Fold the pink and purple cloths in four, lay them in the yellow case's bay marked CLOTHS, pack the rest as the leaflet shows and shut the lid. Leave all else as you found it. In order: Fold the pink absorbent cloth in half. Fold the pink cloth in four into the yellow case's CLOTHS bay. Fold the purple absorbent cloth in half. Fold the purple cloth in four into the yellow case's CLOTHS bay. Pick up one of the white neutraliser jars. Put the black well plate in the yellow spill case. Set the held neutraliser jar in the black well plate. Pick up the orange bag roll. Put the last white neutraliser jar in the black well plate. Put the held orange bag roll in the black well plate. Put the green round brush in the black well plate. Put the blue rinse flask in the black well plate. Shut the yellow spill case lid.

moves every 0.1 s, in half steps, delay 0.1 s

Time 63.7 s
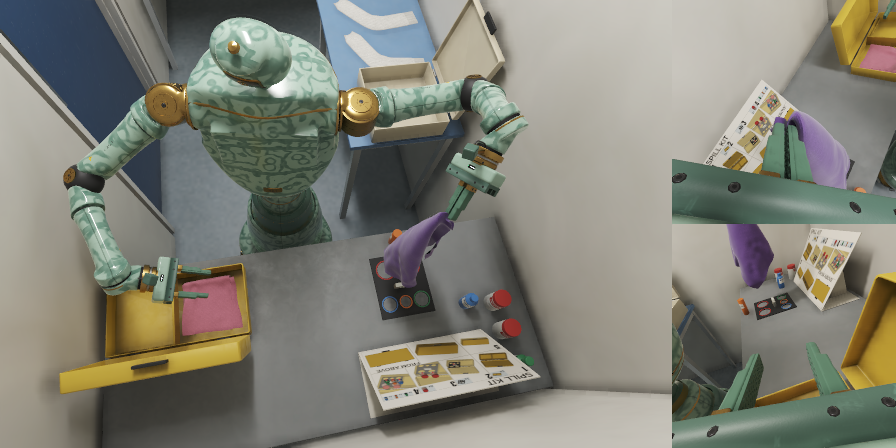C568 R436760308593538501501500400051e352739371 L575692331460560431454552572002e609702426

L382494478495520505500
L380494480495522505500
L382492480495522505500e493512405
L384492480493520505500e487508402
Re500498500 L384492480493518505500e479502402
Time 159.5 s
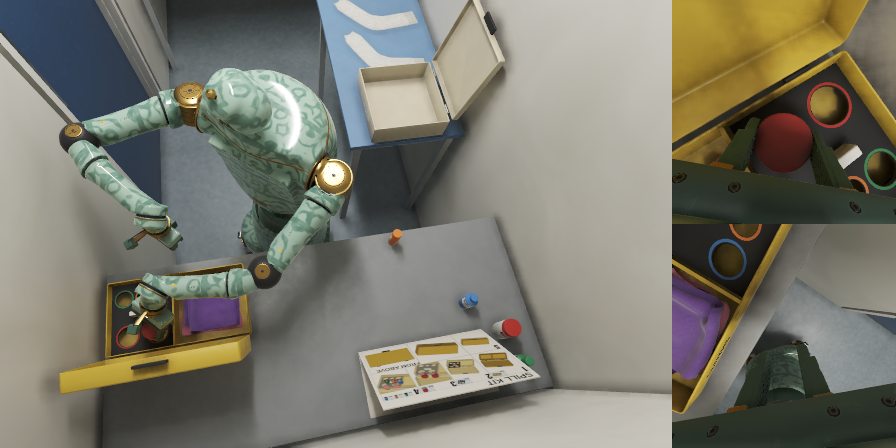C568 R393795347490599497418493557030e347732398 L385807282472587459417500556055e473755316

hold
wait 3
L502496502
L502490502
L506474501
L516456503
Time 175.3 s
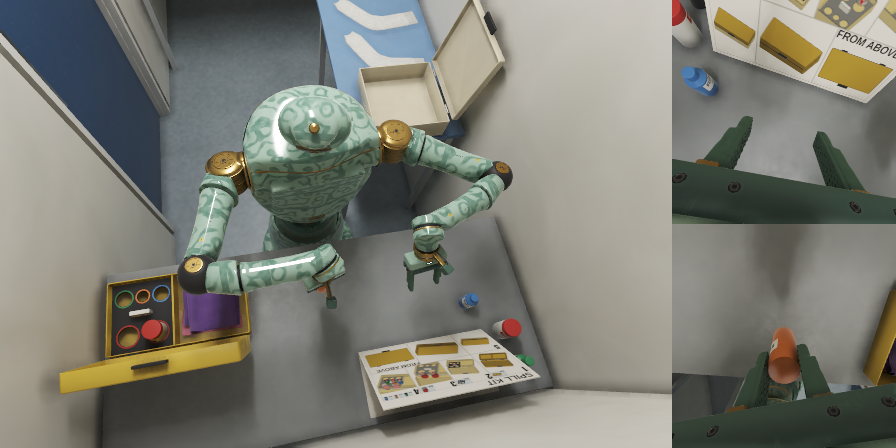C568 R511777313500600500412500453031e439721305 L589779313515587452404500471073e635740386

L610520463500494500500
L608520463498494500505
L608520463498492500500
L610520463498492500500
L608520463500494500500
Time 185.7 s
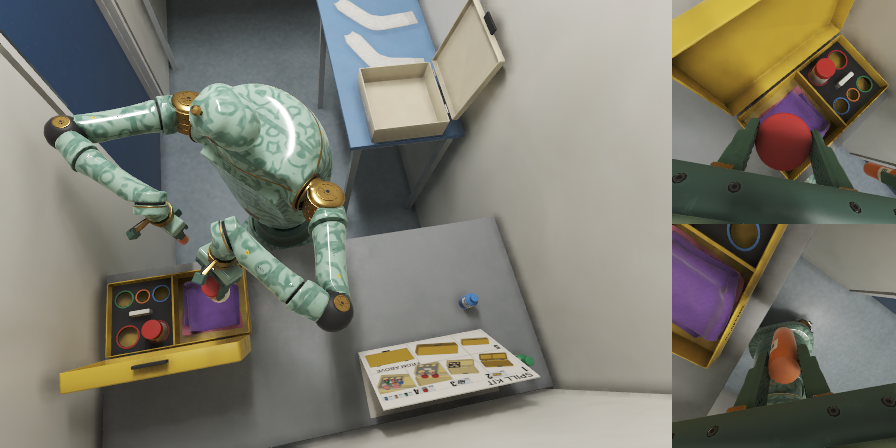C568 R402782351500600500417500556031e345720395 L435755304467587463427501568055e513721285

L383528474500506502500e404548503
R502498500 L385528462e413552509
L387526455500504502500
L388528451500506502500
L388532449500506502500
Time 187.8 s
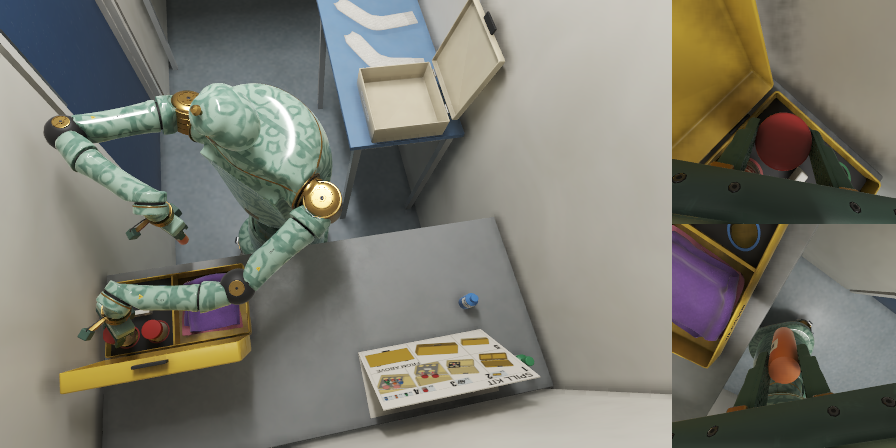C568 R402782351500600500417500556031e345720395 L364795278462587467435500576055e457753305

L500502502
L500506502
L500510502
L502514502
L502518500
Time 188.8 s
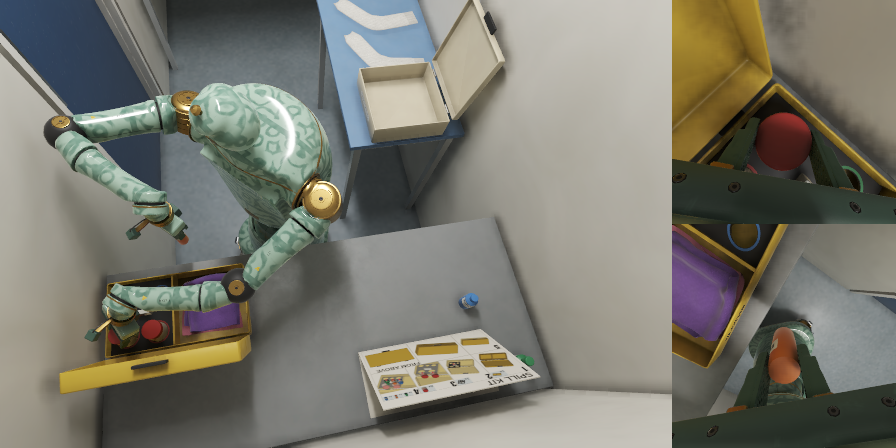C568 R402782351500600500417500556031e345720395 L363805278462587467435500576055e456757307

L500504502
L500500502
hold
hold
L502498502500500500515
hold
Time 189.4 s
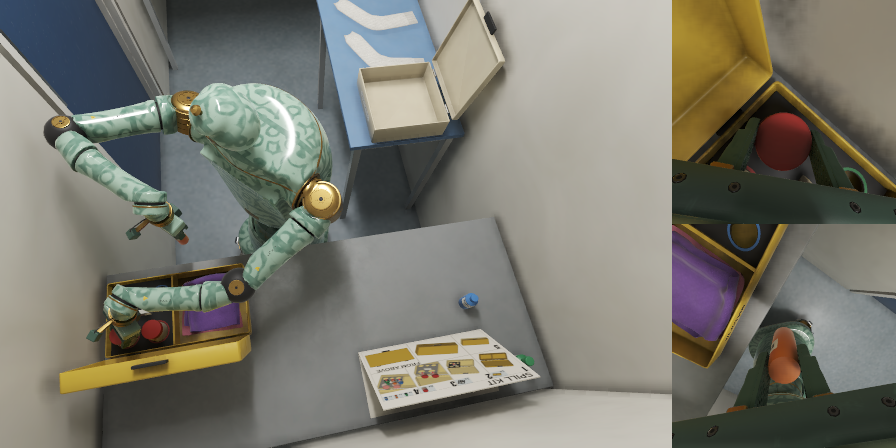C568 R402782351500600500417500556031e345720395 L363806278462587467435500576055e456758307

hold
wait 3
L500496500
L500490500
L506472501
L516450503
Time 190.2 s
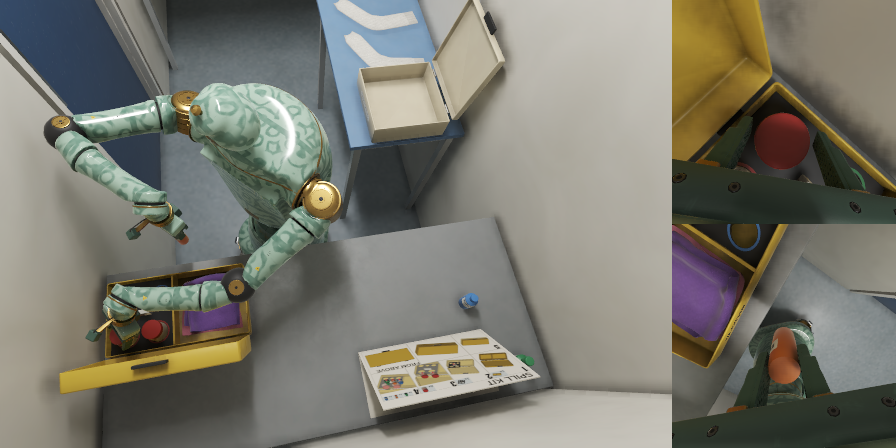C568 R402782351500600500417500556031e345720395 L363805278462587467435500576070e456757307

L535434507500496500500e534474462
L557424512498492500500e551470449
L578426516498488500500e564472446
R500498500 L594432519498486502500
R492500490500502500500 L604440521496484501500
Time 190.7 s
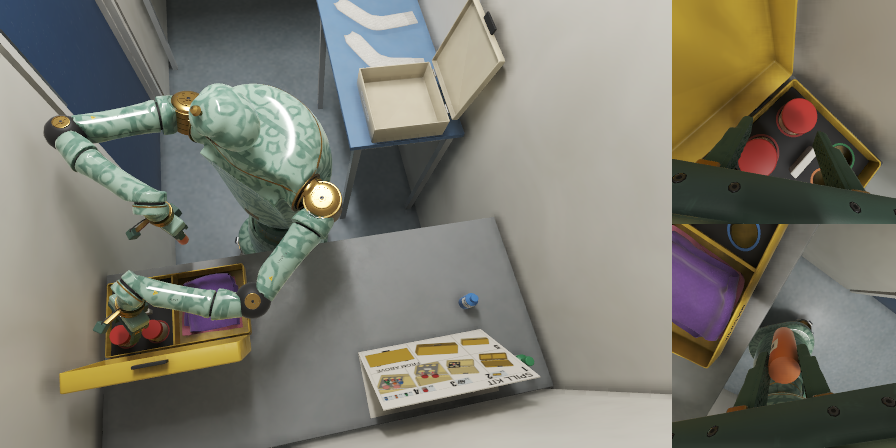C568 R402782351500600500417500556031e345720395 L377786281464586463430501571070e467751296

R481502474500506500500 L610446520496482499500
R463502452500510502500 L612448521496482499500
R447502430500514502500 L612448521496482499500
R436502415500516500500e504522482 L610450520496482499500
R431504408498518500500e510526471 L608450522496482499500
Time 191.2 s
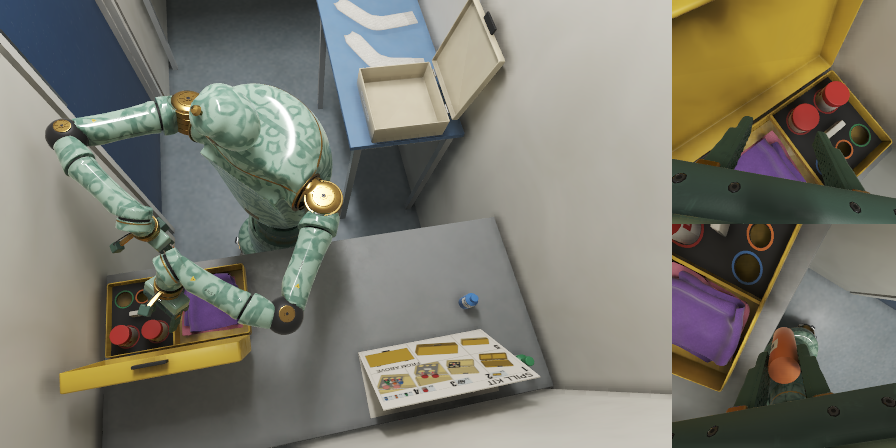C568 R394783341500600501422500562031e345722393 L404773286468583455421502561070e488742285

R429510406498518502500 L600454520496484499500
R429518406498518502500 L584460517498486500500
R437528418498516502500 L565470513498490500500
R448538434498512502500 L541482508500492500500
R464540454498506502500 L524490505
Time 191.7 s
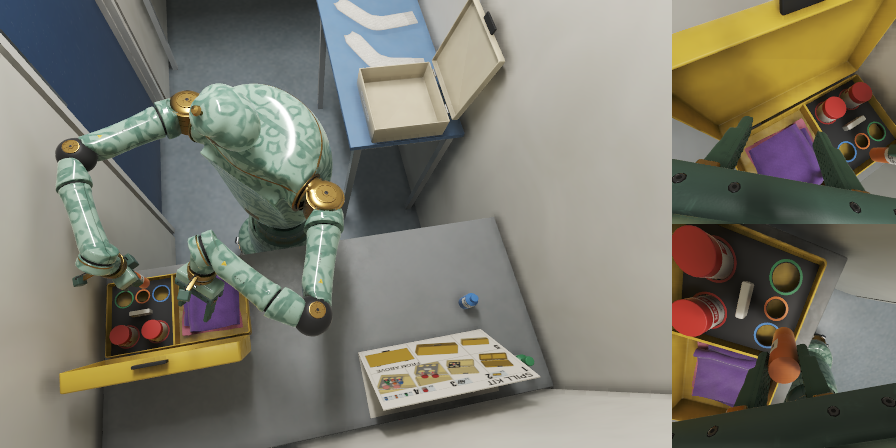C568 R374788315500600501433500574031e349729384 L428762291473581448413503550070e505727283

R481540474 L512494502
R492532488
R498520498
R502510500500502500500
hold
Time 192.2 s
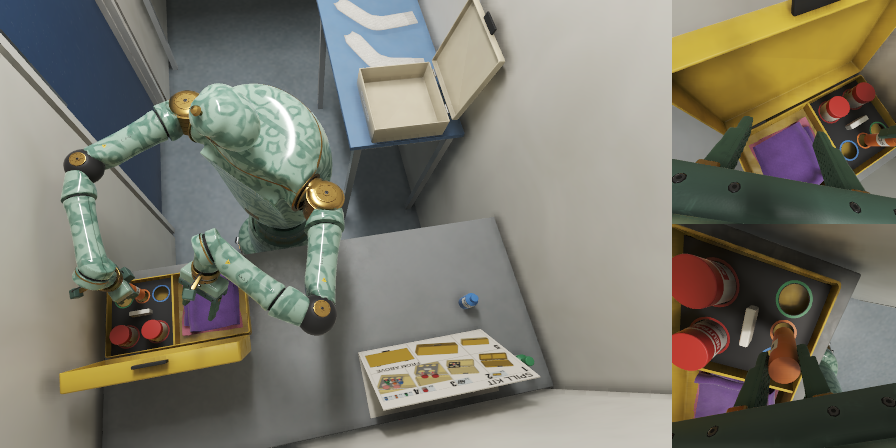C568 R370797310500600500435500576031e352736380 L430761291474581448413503549070e507725284

hold
hold
R500502500 L502498502498500500500
R500504500
R502508500
R502512500
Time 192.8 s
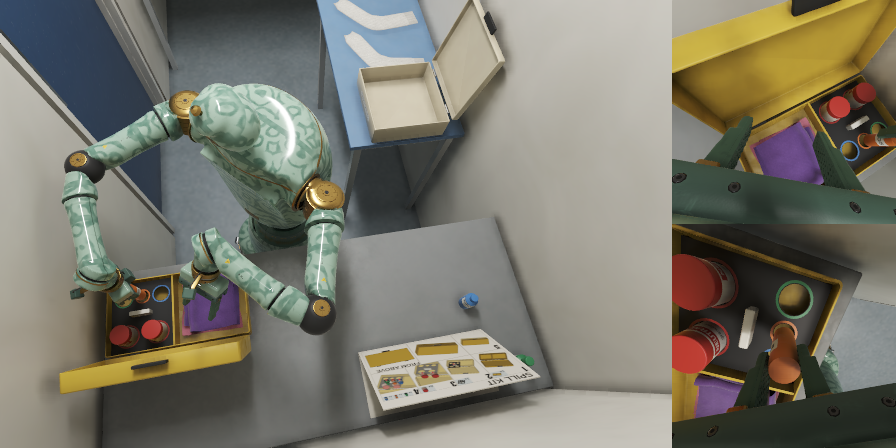C568 R370798310500600500435500576031e352736379 L431761291474581447413504548070e507725284

R502516500
R500518500
R500520502
R502522502
R502526502
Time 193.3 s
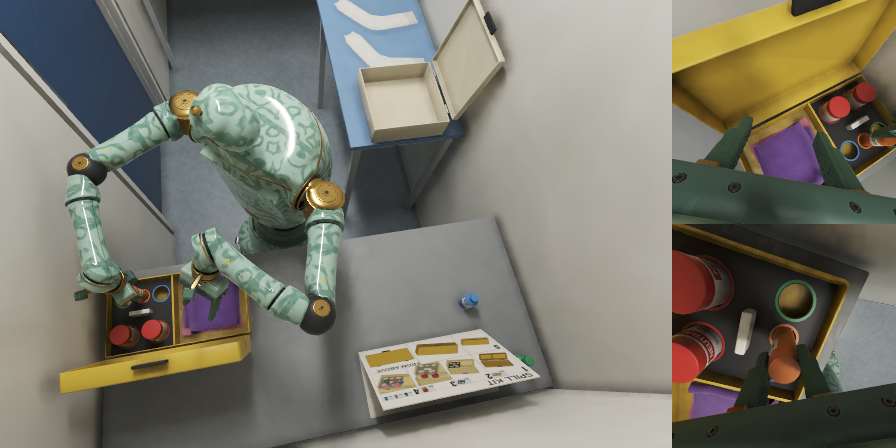C568 R370803310500600500435500576031e352739379 L431761291474581447413504549070e507725284

R500526500
R500520500 L500500500
R502514500
R502508500
hold
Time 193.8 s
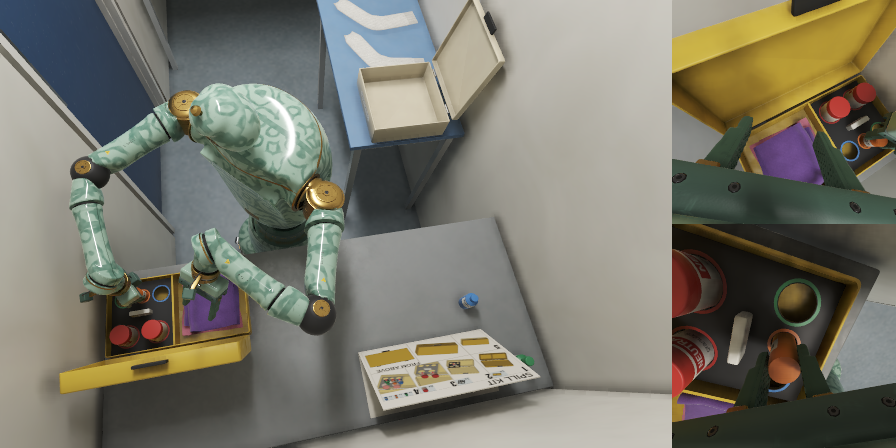C568 R371808310500600500435500576031e352743379 L431761291474581447413504549070e507725284

hold
R500500502500500500515
hold
hold
hold
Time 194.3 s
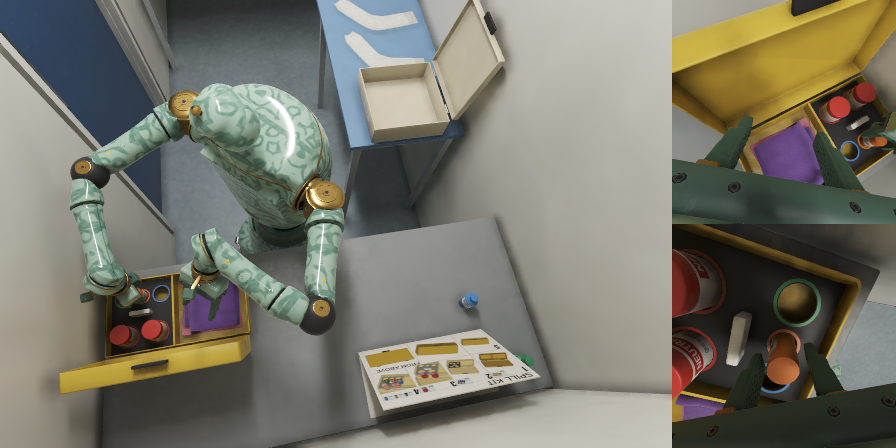C568 R370809310499600500435499576046e352743379 L431761291474581447413504549070e507725284

hold
hold
R500496500
R500488500
R502476500
R505450507500498500500
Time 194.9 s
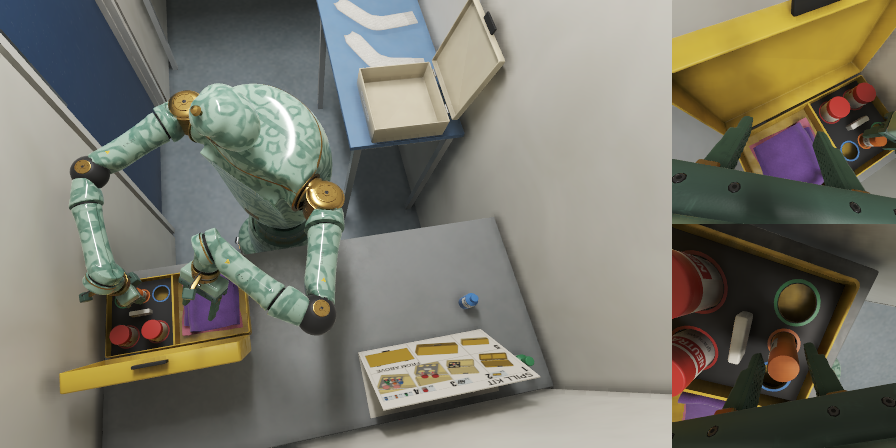C568 R370807310500600500435500576046e352742379 L431761291474581447413504549070e507725284

R511428515500496500500
R522418531500494500500
R537424550500490500500
R553442570500486500500
R564462585500484498500
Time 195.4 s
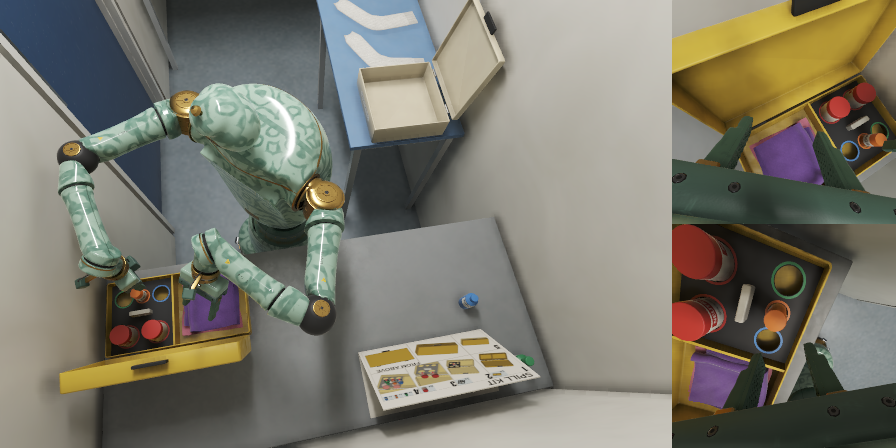C568 R377789318499600499430500572046e349731384 L431761291474581447413504549070e507725284

R569476594502484498500
R570484596502484498500
R567490591502484498500e491482525
R561492582502486500500e495488515
R550494565502490500500
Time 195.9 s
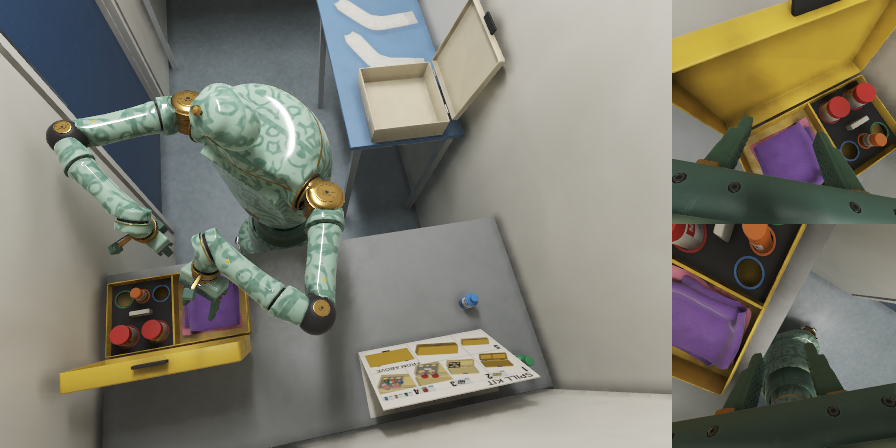C568 R393784340500600499421500562046e345723393 L431761291474581447413504549070e507725284

R536494546502492498500
R521496529
R513498517500498498500
hold
hold
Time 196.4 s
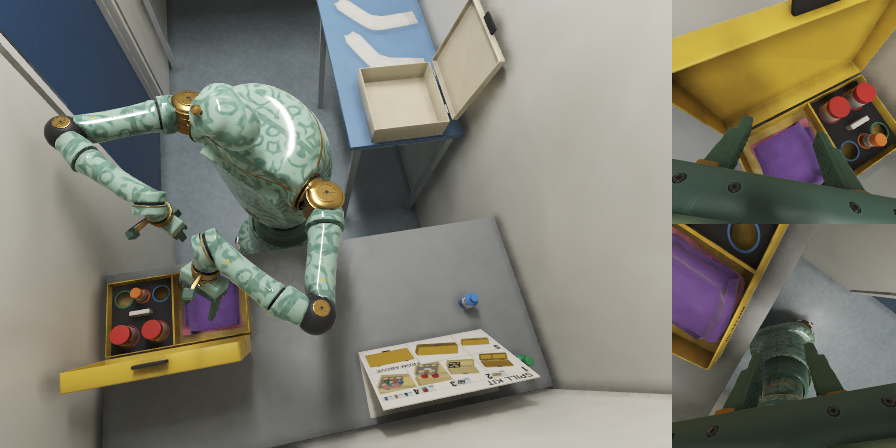C568 R402782351500600499418500557046e344721395 L431761291474581447413504549070e507725284

hold
hold
B500500501
B499501509
B498503524
B497504541
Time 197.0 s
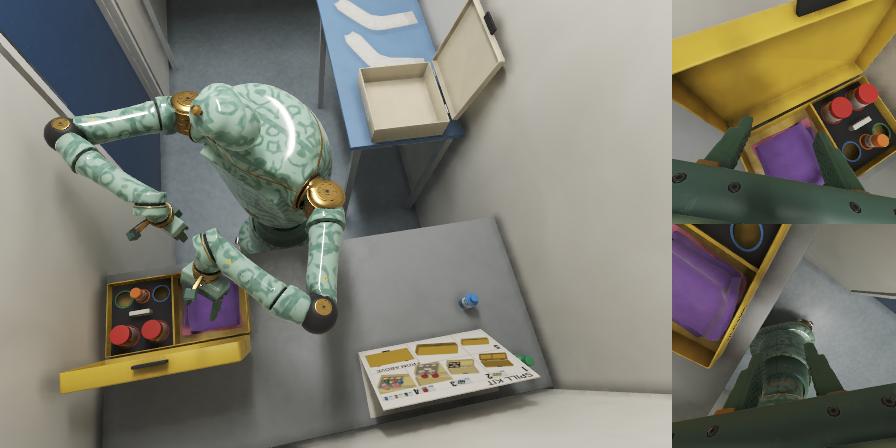C568 R403782350501600500417501555046e345721394 L433761290475581447412504547070e509725284

B496506555
B495507564
B494507567
B494507566
B495506560
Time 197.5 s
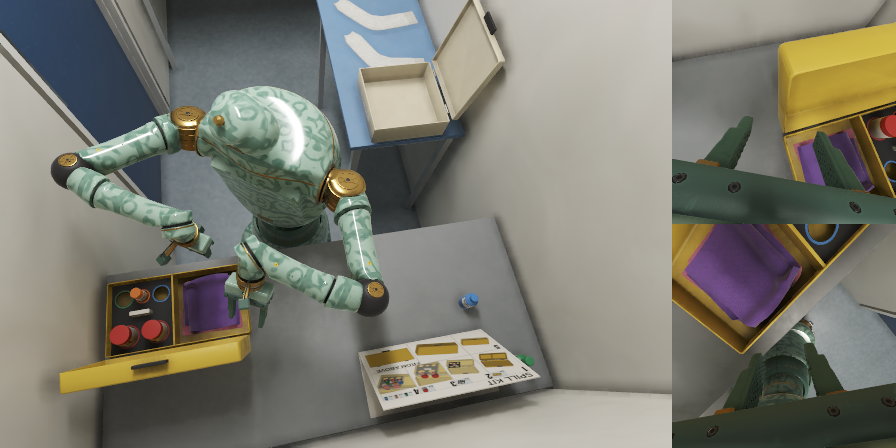C568 R423782336500600500406500535046e355721368 L465761284487581443404504526070e538725294

B496505549
B497504534
B499502517
B498505511
R498500502 B495514521
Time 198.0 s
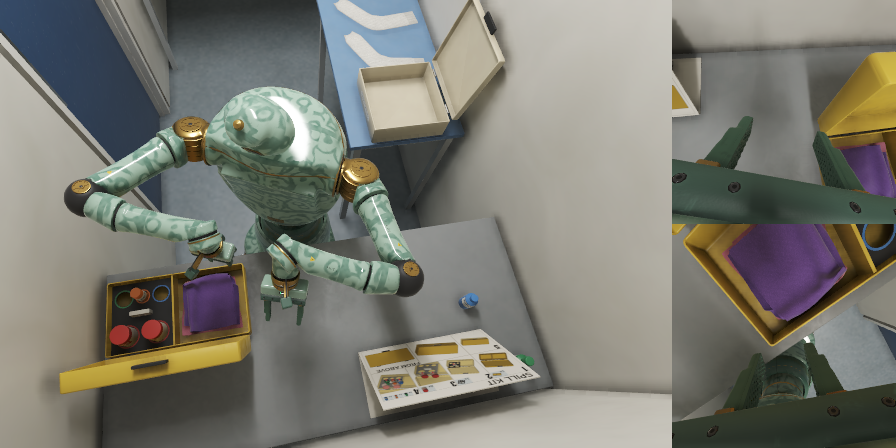C568 R437782330500600500403500522046e367721350 L486761285495581442401504513070e559725306

B491525536
B488531546
B488530545
B491523535
L493498503500500500500 B496510516
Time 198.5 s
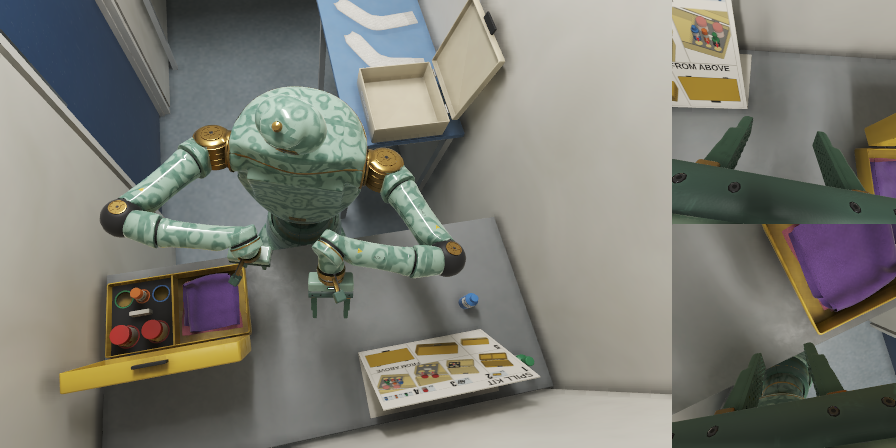C568 R464782327500600500400500508046e390721338 L519761289503581441400503499070e586725319

hold
hold
hold
hold
hold
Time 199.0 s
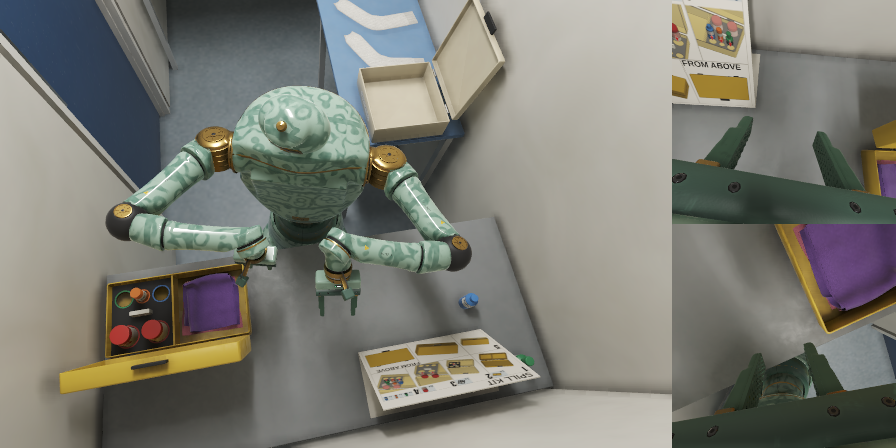C568 R466782327500600500400500507046e394721336 L521761290504581442400504497070e591725323

hold
L516498501
L541498500498498500500
L572500498498496500500
L595500497498496500500
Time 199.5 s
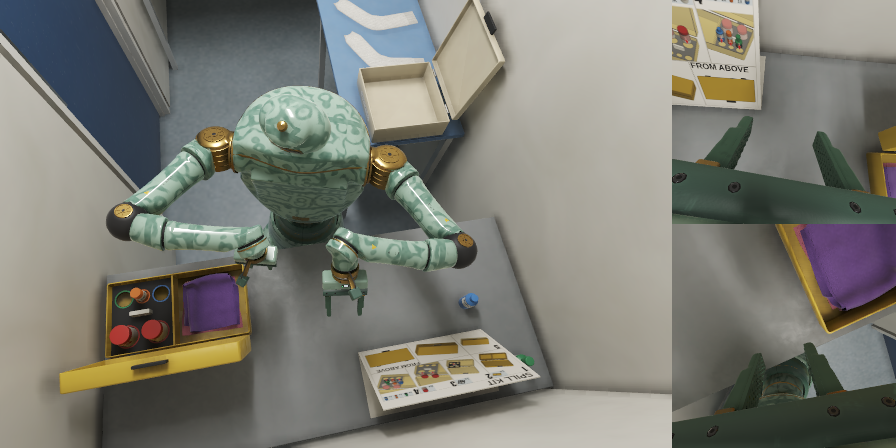C568 R466782327501600500400501507046e394721336 L527761290505581441400504497070e595726325

L613498498498494500500
L621498498498494500500
L621500498498494500500
L621500496496494499497
L621498496496494499500
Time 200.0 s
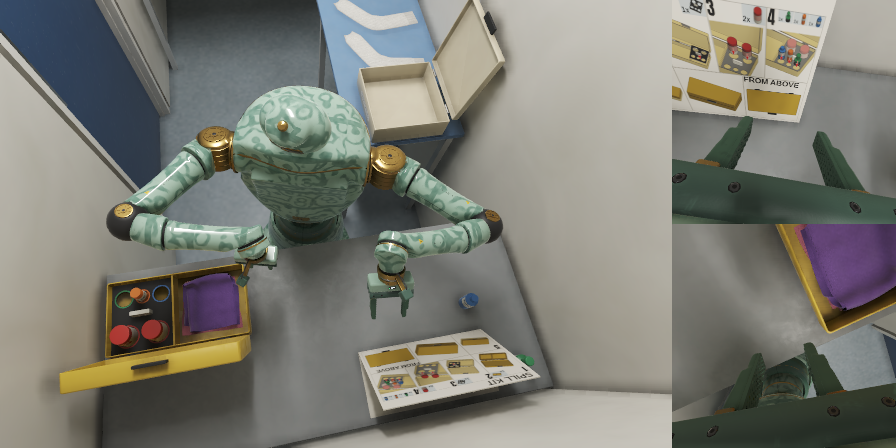C568 R466782327501600500400501507046e394721336 L555761289507580440400503492070e618734344

L623498496496494499496
L621500496496494499500
L623500496498494500500
L621498496498494500500
L622498494496494499495
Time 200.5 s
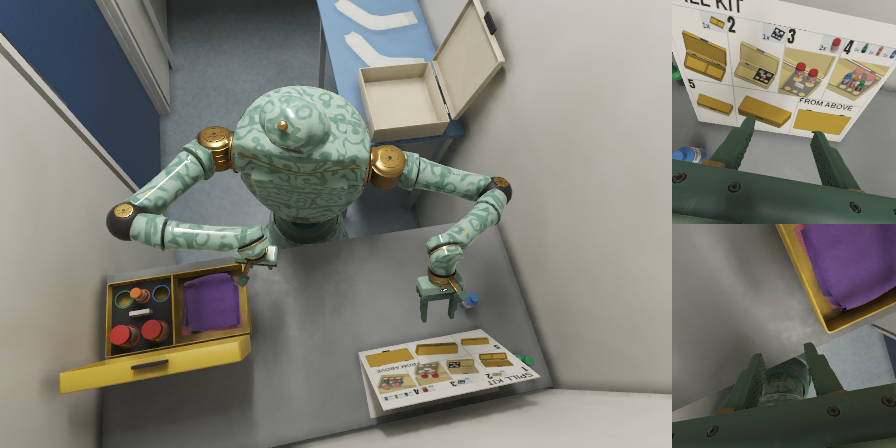C568 R466782327501600500400501507046e394721336 L592761287511578438401503486064e631738372

L620498490496494499500
L621498486496494499500
L620498482496494499500
L619498477496494499495
L617498469496494499500
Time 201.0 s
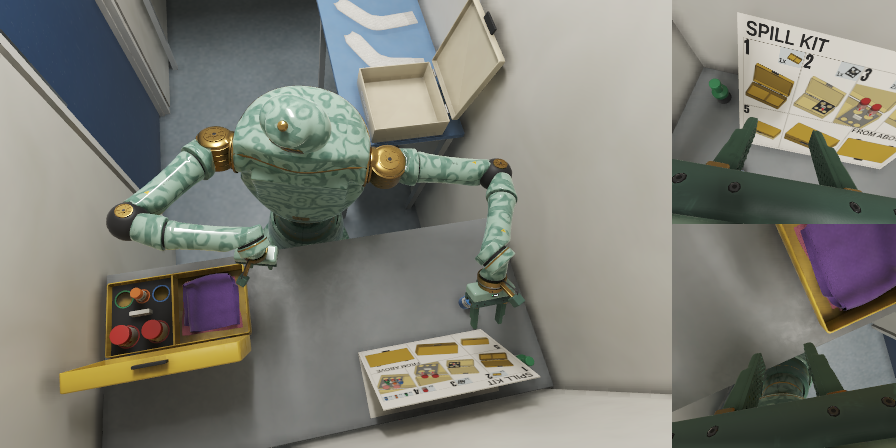C568 R466782327501600500400501507046e394721336 L625760283514575436402502481054e633738386

L612500460496494499500
L608502453496494499500
L605508448496494499500
L597524446496494499500
L588542447496494499500
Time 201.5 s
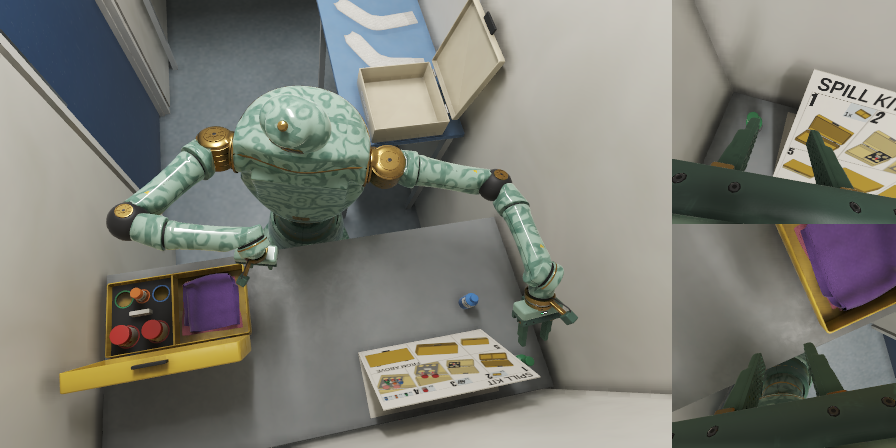C568 R466782327500600500400501507046e394721336 L656762271517573434403501476054e632738378

L573566454494494499500
L552584464
L533592476496496499500e490516469
L515588487
L504570493498498500500
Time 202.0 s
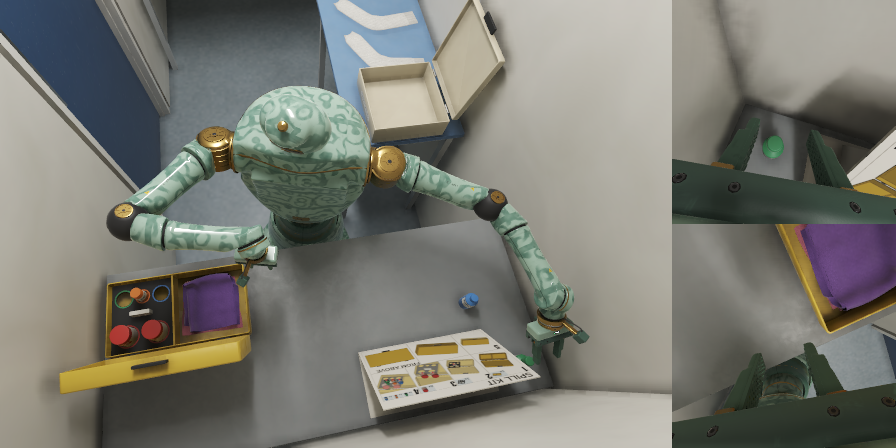C568 R466782327500600500400500507046e394721336 L672782262520571433404501472054e629743365

L498552498
L496532499
L496516499
L496506499
L498502500
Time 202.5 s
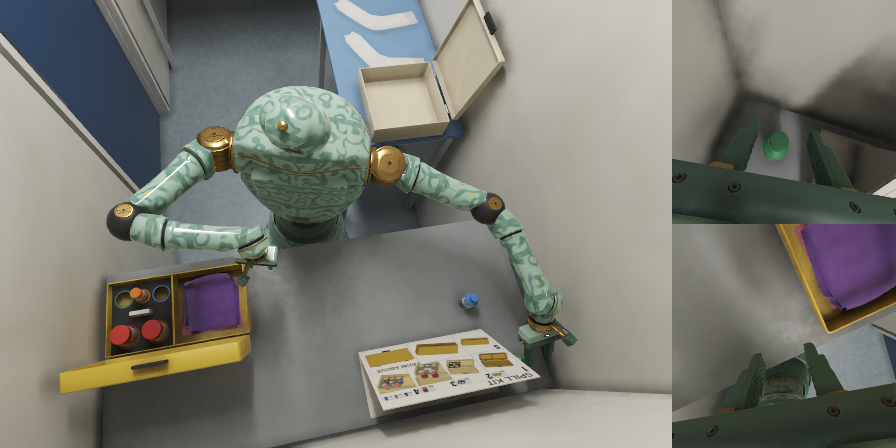C568 R466782327500600500400500507046e394721336 L672792261521571432404500471054e628746363

hold
hold
L500508500
L500522498
L503536495
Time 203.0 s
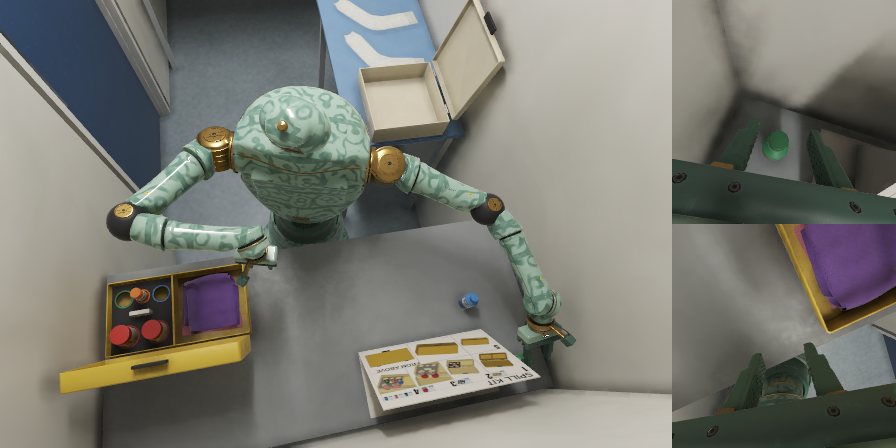C568 R466782327500600500400500507046e394721336 L672794261521571432404500471054e628746363

L504544493
L501542494
L501534496500500500494
L501524496
L500516498500500500482
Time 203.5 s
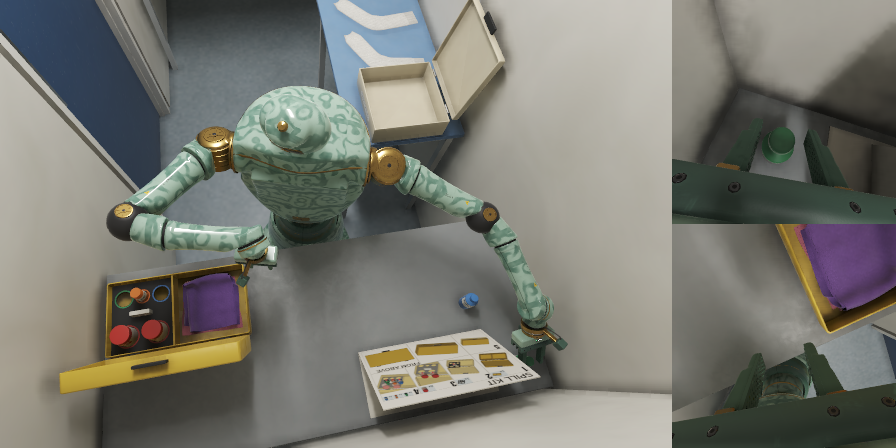C568 R466782327500600500400500507046e394721336 L673805259520571432404500471048e626750358

L500510498
L502506500
hold
hold
L498498500500500500469
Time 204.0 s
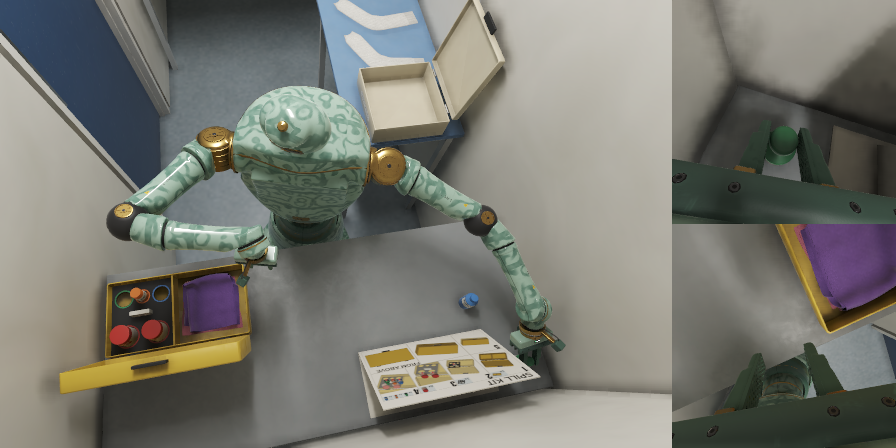C568 R466782327500600500400500507046e394721336 L673807259520571432404500471030e625752356

hold
L500498502
hold
hold
hold
R491500502 L500480502
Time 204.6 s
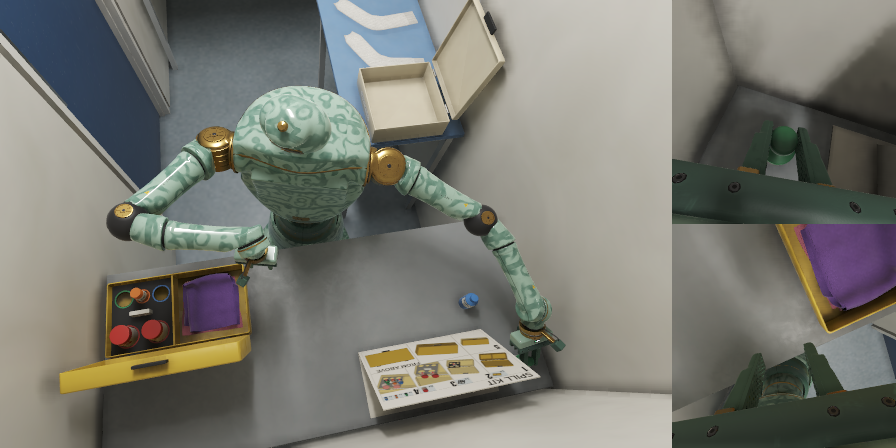C568 R466782327500600500400500507046e394721336 L673807259520571432404500471026e625752357

R479500502500502500500 L498458502
R463500503500504500500 L492430509
R453502503500506500500 L487408516500502500500
R444504503500506500500 L476400530500506500500
R440502502500506500500 L460406545500512500500
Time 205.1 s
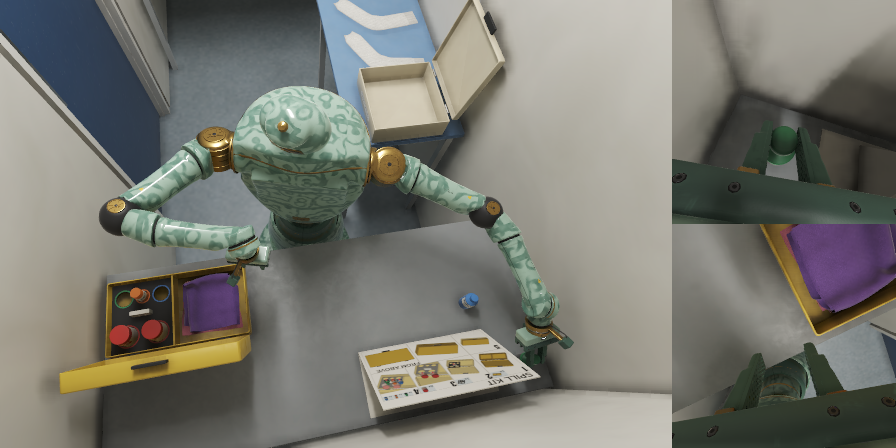C568 R459783327501600500400501510046e388722340 L671793260520571433404500472026e628746362

R438502506500506500500 L444420562500516502500
R437502508500506502500 L433438576500520502500
R439504508500506502500 L422460582500522502500
R441504508500506500500 L410474580500522502500e504482599
R441504510500506500500 L400484569500522502500e498488581
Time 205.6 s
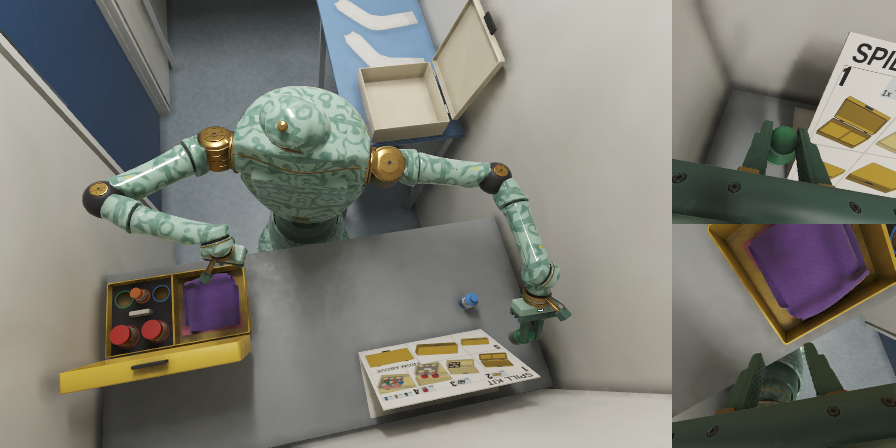C568 R443784329501600500401501515046e374725353 L656774277511570430401500485026e633738387

R439504510500506502500 L392492560502522502500e495488566
R440502512502506502500 L383498544502522500500e495492546
R442502517502506502500 L378500530500522500500e496494530
R442504517500506500500 L374504515500522502500e498496508
R440504516500506500500 L373506503502520502500e503502486
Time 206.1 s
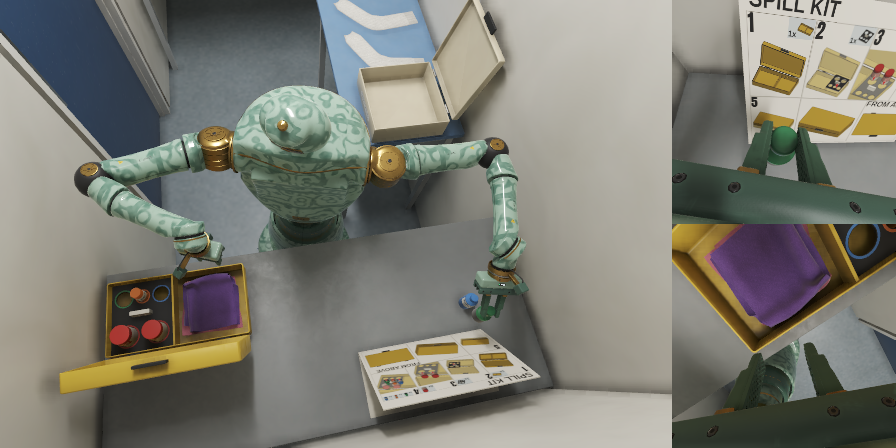C568 R427785332500600500402500521046e364729368 L627772291498570429400501504026e632735403

R441504519500506502500 L371508492502522502500
R443502521500506502500 L374510489500522500500
R445502521500508502500 L376510485500520500500
R442502523 L375510483500520500500
R444504523500506500500 L373510482500522502500
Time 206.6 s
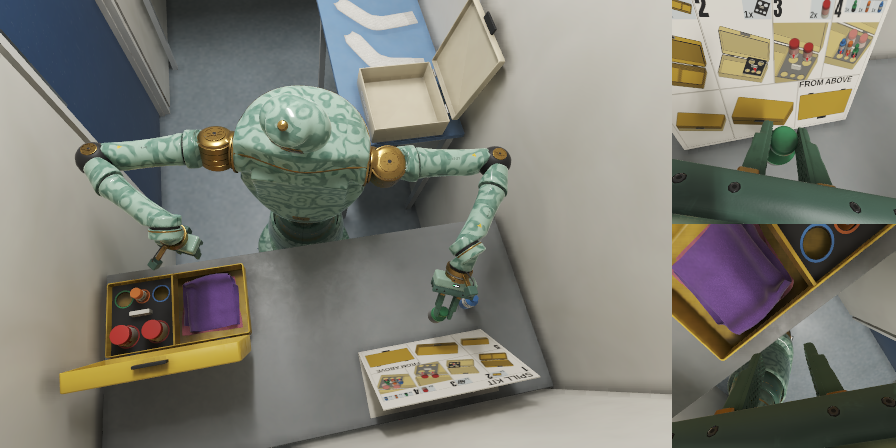C568 R411786337500600500404500527046e358735386 L593774290484571431403501523026e633736393

R448504524502506500500 L375510483500522502500
R454502523502506502500 L379508484500520500500
R459502520500506502500 L379510484500520500500
R468502516 L377510483500520500500e465524393
R475502513500502500500 L377510483500520500500e458520396
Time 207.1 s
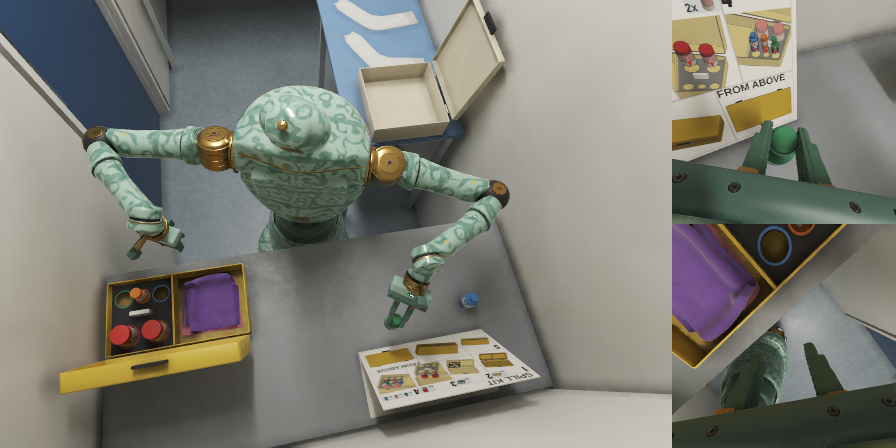C568 R398787343500600500405500532046e356740402 L560777285471571436409500541026e630743368

R482500511 L387508485500518500500
R484500509502502500500 L396508487500516502500
R489500506 L420506492500514502500
R491500504500502500500 L444504493498510500500
L466502497498506500500
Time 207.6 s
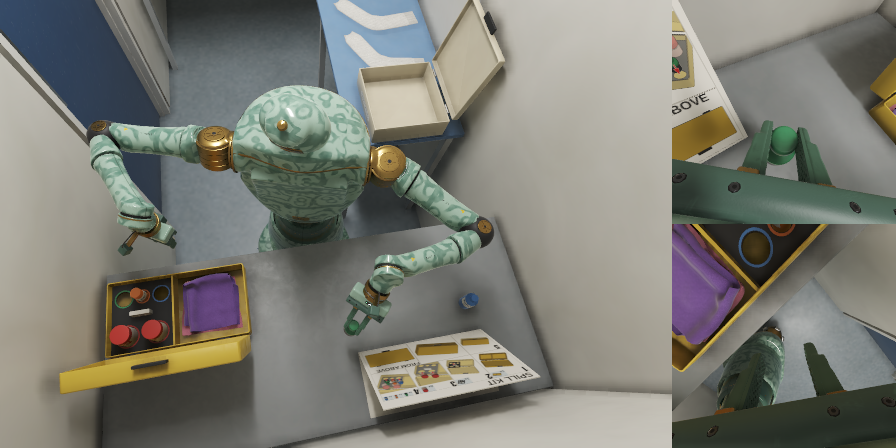C568 R392787346500600501406500533046e357742407 L531780281461571441416500555026e618748344

L482500498
hold
hold
hold
hold
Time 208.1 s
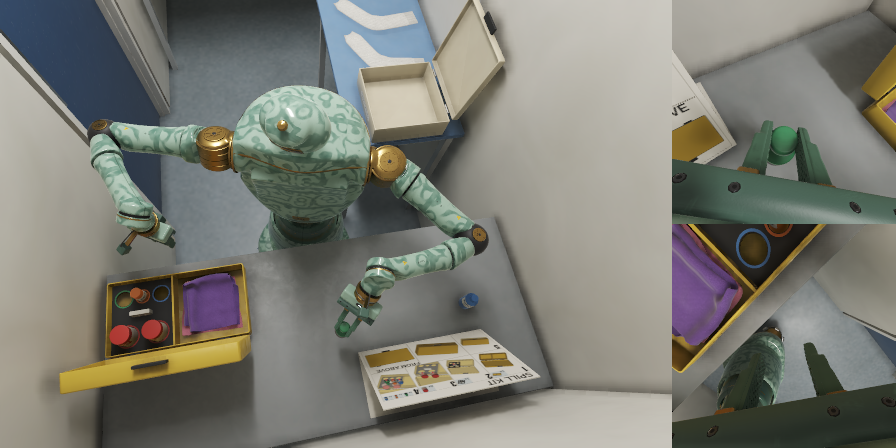C568 R392787346500600500406500534046e357742408 L526780280460570442418500557026e615749340

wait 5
B499498498
B496493490
B491485479
R495500503 B485477469
B481471461
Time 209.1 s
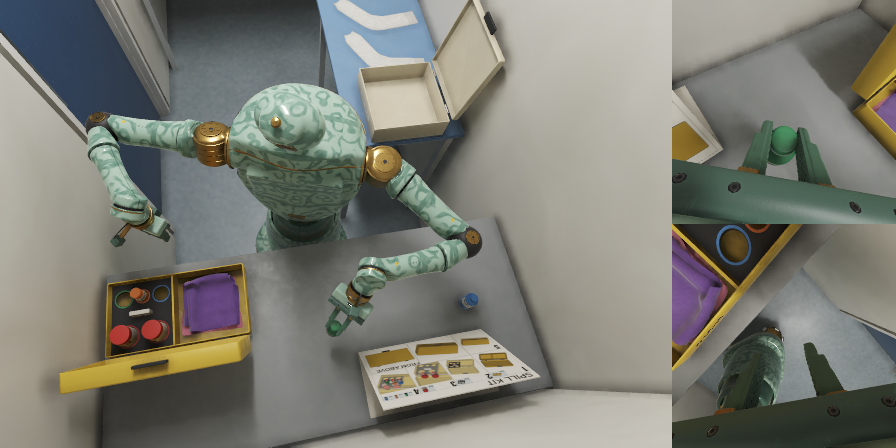C568 R385787353500600500407500538046e353742415 L516780282457570444421500561026e609749339

B479466454
B477463450
L500498500 B475462448
B475462448
B477464451
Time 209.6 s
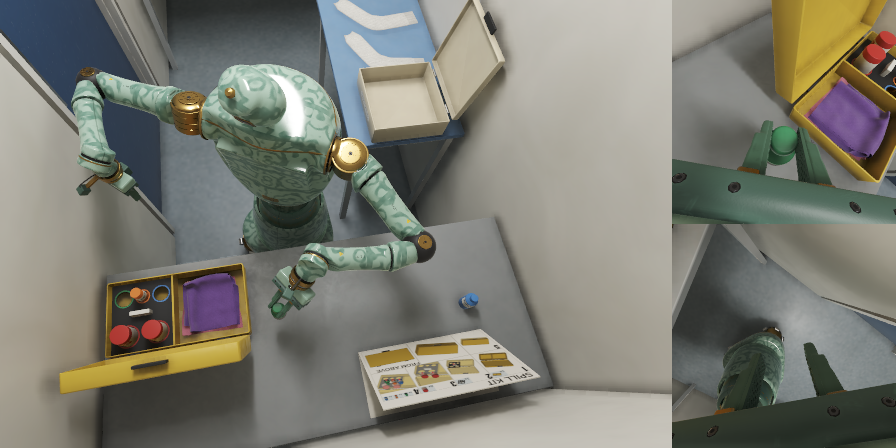C568 R357787389500600500416500554046e338742453 L473780296448571452433500574026e577749335

B480468456
B483474463
B488480472
B493488483
L502500498502502500500 B497495494
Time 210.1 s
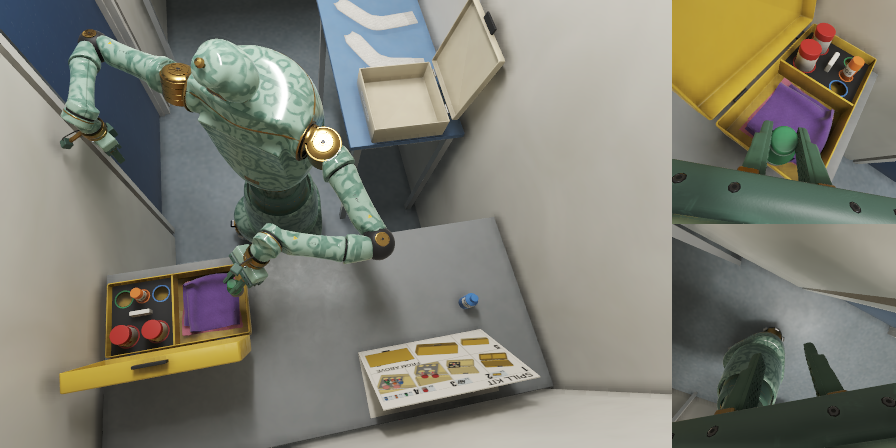C568 R341787420500600500424501565046e331742489 L443780311442570460444501583026e549749335

hold
hold
hold
hold
hold
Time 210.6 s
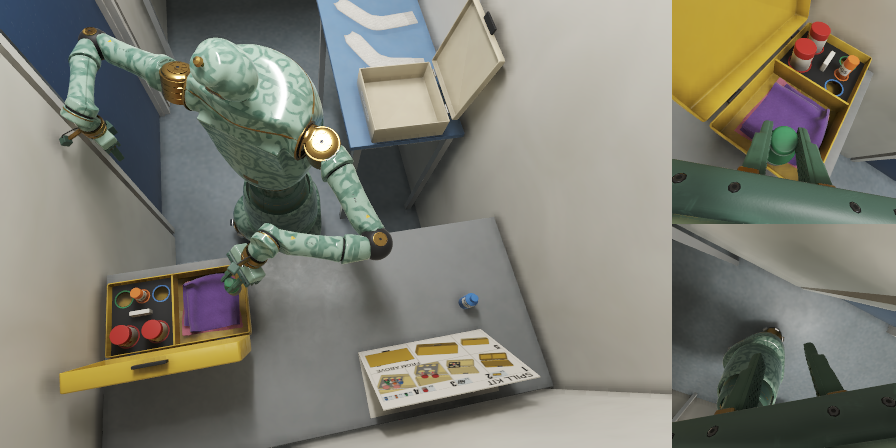C568 R341787421500600500424500565046e331742492 L442780312441571461445500583026e547749336

L502500500
hold
hold
L498498502
L484498501
L464496499500502500500
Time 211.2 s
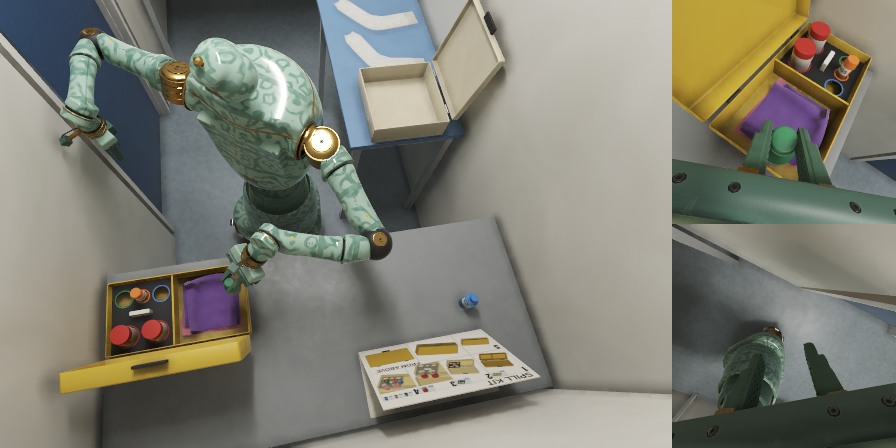C568 R341787421500600500424500565046e331742492 L442780312441571461445500583026e547749336

L434492495500504500500
L407490493500504500500
L391490494498506500500
L385488493498506502500
L383486493500506502500
